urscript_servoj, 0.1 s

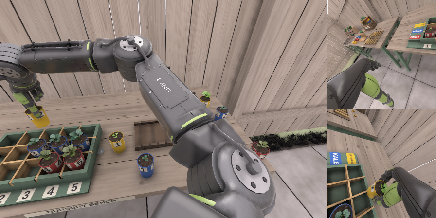R joints 112 27 -111 68 84 -62 51, 667 -180 965, 0 1 -100, 99 -12 0, 45, tips 17 17 125, 21 77 126, 4 76 126, -10 40 66, -22 39 60. L joints 118 72 -89 114 82 -86 46, 452 329 1038, 1 -1 -100, -100 -9 0, 96, tips 15 12 123, 21 -106 124, 4 -106 125, -13 -107 122, -28 -104 102. Torso joints 304. Base. Head -59 38. Camera 67 -73 1286, 41 -68 -61, -85 -52 0
servoj([1.9516, 0.4689, -1.9357, 1.1799, 1.4692, -1.0790, 0.8953]) # right
rq_move(135) # right
set_thumb([0.017, 0.017, 0.125]) # right
set_index([0.021, 0.077, 0.126]) # right
set_middle([0.004, 0.076, 0.126]) # right
set_ring([-0.010, 0.040, 0.066]) # right
set_little([-0.022, 0.039, 0.060]) # right
servoj([2.0629, 1.2601, -1.5455, 1.9888, 1.4392, -1.5075, 0.8108]) # left
rq_move(0) # left
set_thumb([0.015, 0.012, 0.123]) # left
set_index([0.021, -0.106, 0.124]) # left
set_middle([0.004, -0.106, 0.125]) # left
set_ring([-0.013, -0.107, 0.122]) # left
set_little([-0.028, -0.104, 0.102]) # left
set_torso([0.304])
set_base([0.000, 0.000, 0.0000])
set_head([-1.0249, 0.6586])

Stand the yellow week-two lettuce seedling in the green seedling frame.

servoj([1.9251, 0.3557, -1.9352, 1.0929, 1.4872, -1.0572, 0.8953]) # right
rq_move(174) # right
set_thumb([0.017, 0.021, 0.125]) # right
set_index([0.021, 0.075, 0.126]) # right
set_middle([0.004, 0.074, 0.126]) # right
set_ring([-0.010, 0.040, 0.067]) # right
set_little([-0.020, 0.039, 0.060]) # right
servoj([2.0643, 1.2598, -1.5445, 1.9879, 1.4408, -1.5086, 0.8103]) # left
